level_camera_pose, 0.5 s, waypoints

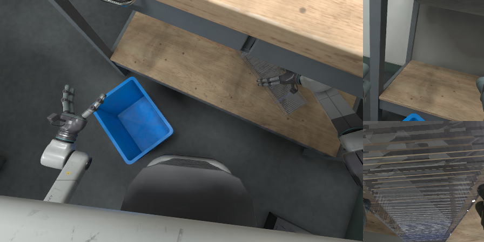R 429 812 357, -31 84 45, -85 -3 -53, 126, tips 0 -75 146, 12 74 147, -12 74 147. L -382 549 186, 27 7 96, 96 -14 -26, 126, tips 0 75 145, 12 -74 147, -12 -74 147. Camera 1096, -5 99 15, 100 5 0
R607703339469584545415497447126t500500500i500500500m500500500 L404637297527507596596486474126t500500500i500500500m500500500

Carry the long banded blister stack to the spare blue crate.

R607704340469584545415497447119t500506502i500492501m500490501
